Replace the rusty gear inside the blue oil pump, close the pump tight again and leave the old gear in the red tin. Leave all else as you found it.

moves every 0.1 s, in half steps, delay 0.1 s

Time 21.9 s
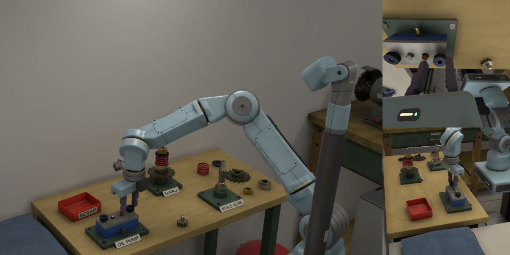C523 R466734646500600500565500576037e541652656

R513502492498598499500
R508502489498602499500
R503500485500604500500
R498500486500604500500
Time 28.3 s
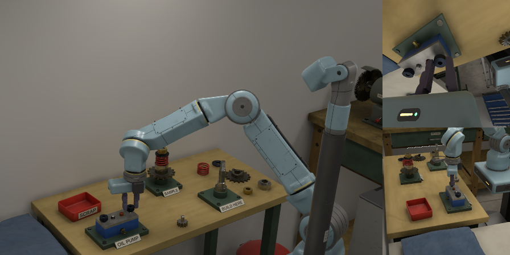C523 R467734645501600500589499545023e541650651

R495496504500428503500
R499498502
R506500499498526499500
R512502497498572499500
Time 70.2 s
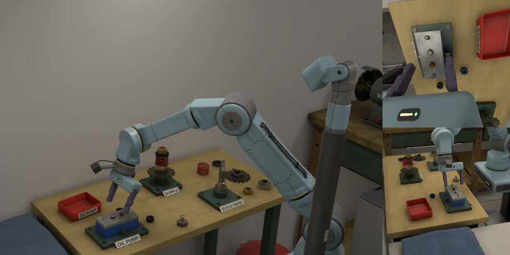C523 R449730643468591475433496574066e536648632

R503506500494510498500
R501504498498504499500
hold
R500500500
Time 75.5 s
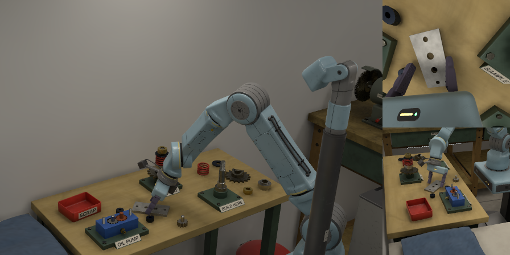C523 R479749680458591506514500599064e544643641

R468456442500486500500
R460460429500484500475e503488458
R457462419501482498500e501492458
R455464415498478499500e499496457
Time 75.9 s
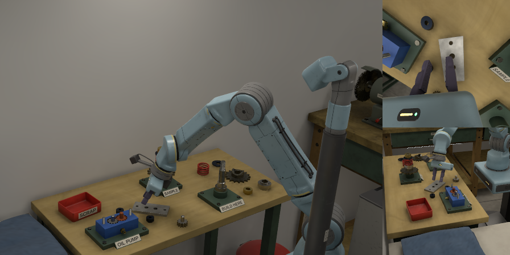C523 R472739668458591502505500600024e546639632

R451466418500476500500e494500461
R450470422500478500500
R456480431500480500500
R467492446499484502497
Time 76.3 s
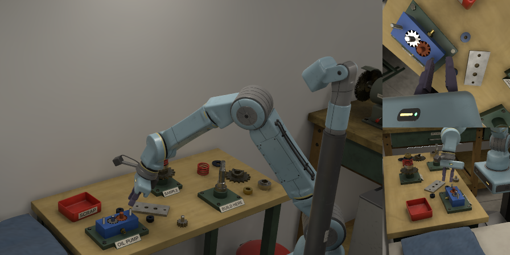C523 R462732650459591495488500599024e545639623

R479502468499490502500
R490506483500494500500
hold
hold
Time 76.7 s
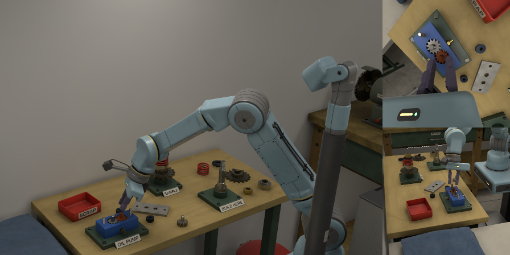C523 R457732642459591492480500598021e542640621

hold
hold
hold
R500508497
R501518496
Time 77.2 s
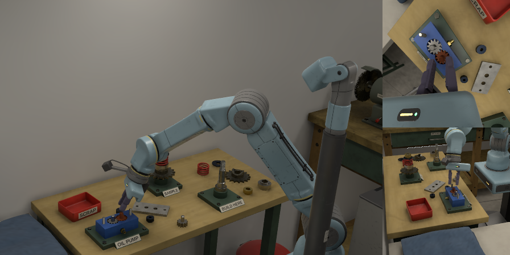C523 R457732642459591491480500598021e542640621

R501528496
R500530497
R501524496
R501514496500500500479
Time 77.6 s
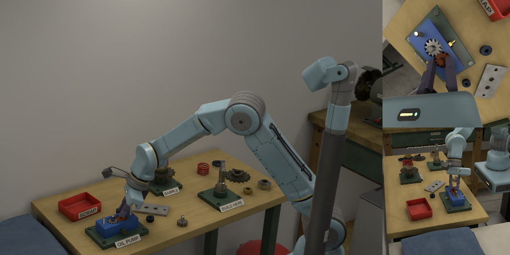C523 R457737641459591491480500598021e540642622

R502504497
R501502498
hold
R500500500
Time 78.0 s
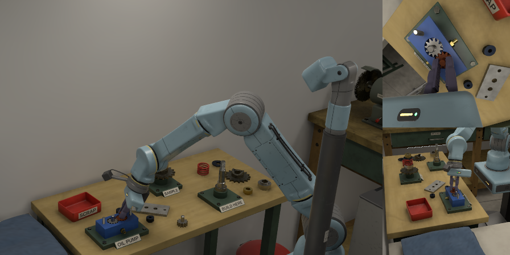C523 R457739641459591491480500598011e540642622

hold
hold
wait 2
R500490500
R500476500
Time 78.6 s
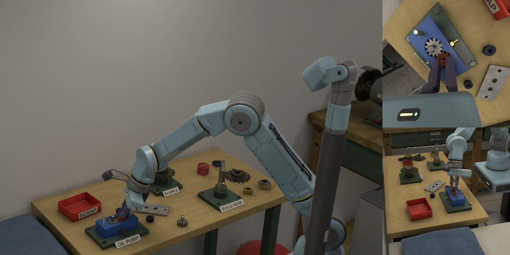C523 R457739640459591491480500598011e540642622

R499458502
R494450505500502500500
R475458517500504500500
R455476531500506500500
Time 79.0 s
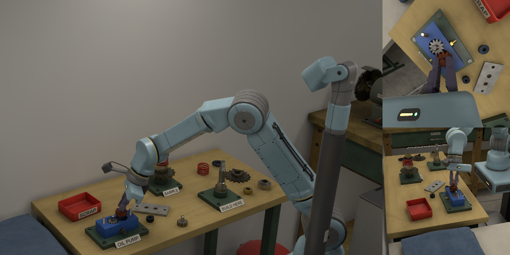C523 R457731641459591492480500598011e543640620

R435500549500508500500
R419516560500510500500
R412524567500510500500
R412524567499510502500
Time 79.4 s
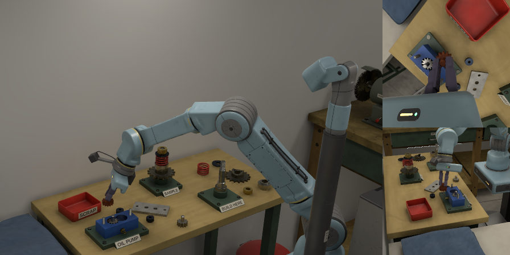C523 R443729651459591494486500599011e533649622

R416522565500510503500
R424522556500510503500
R447516538
R472512522500504500500
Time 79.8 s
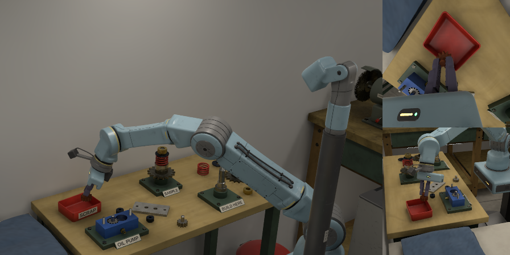C523 R426735664458591497493500600011e519668630

R489504509
hold
hold
R500500500
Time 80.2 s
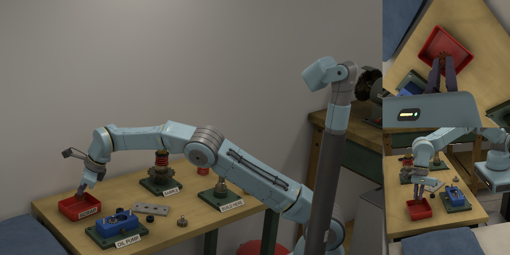C523 R422736667458591498495500600011e516673632

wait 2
R500512500
R500526500
R500542500
R500546500
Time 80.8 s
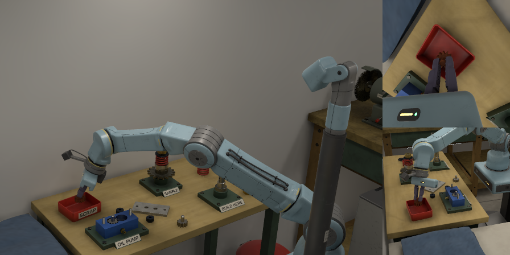C523 R422739667458591498495500600011e515674633

R500534500
R500518500
hold
R500502500
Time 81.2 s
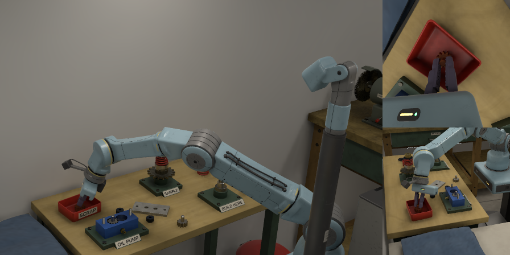C523 R422746667458591498495500600011e514677633

hold
hold
R500500500500500500511
hold
hold
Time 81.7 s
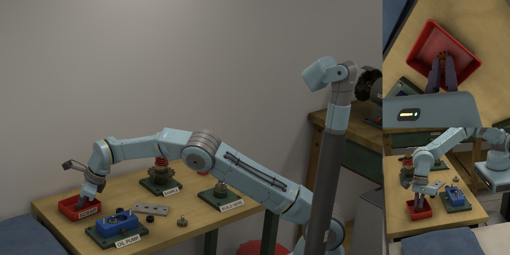C523 R422747667458591498495500600013e514677633

hold
hold
R500496500
R500492503
R501478506
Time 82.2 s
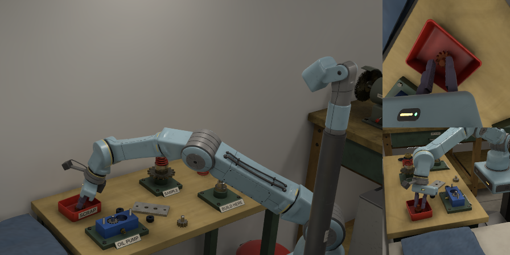C523 R422747667458591498495500600022e514677633

R504466505
R517460500500502500500
R538464495500504500500
R562476493500506500500
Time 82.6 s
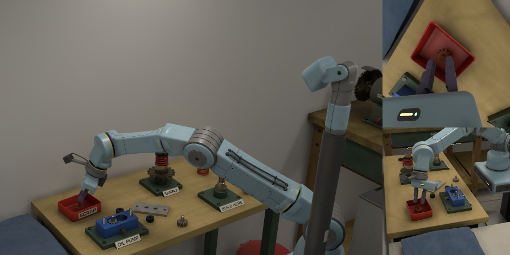C523 R423740668458591498496500600022e516673633

R580490492500508500500
R594498489500510500500
R603502488501512498500
R607504486500512497500
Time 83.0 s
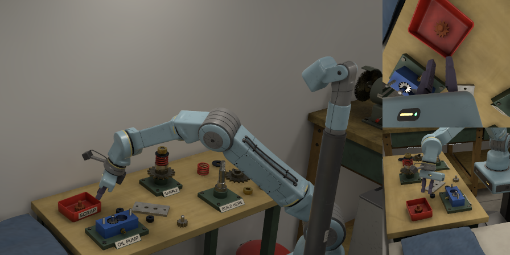C523 R440737666458591501501500600022e527656628

R608504487498512499500
R608504487498512499500
R609504486501512498500
R609504486501512498500
